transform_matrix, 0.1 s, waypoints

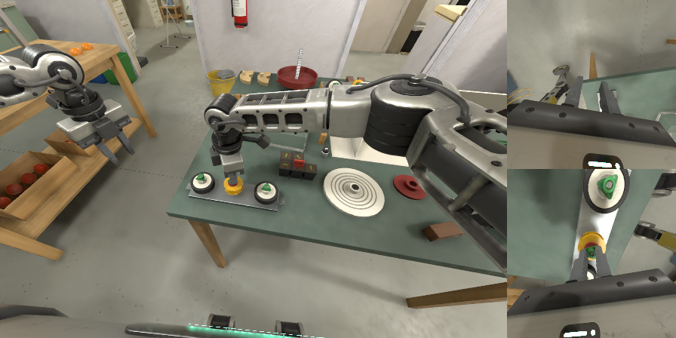R 432 90 90, 0 0 -100, -94 -34 0, 16. L 421 366 172, 0 0 -100, 88 -48 0, 31. Base. Camera 116 6 513, 64 5 -77, 8 -100 0
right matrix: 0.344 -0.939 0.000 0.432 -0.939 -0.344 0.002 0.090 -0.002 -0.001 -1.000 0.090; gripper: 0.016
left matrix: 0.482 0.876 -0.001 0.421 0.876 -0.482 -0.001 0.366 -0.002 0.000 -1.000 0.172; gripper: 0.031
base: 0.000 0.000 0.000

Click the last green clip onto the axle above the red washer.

right matrix: 0.343 -0.939 0.001 0.432 -0.939 -0.343 0.002 0.091 -0.002 -0.002 -1.000 0.077; gripper: 0.000
left matrix: 0.495 0.869 -0.001 0.422 0.869 -0.495 0.000 0.365 -0.001 0.000 -1.000 0.172
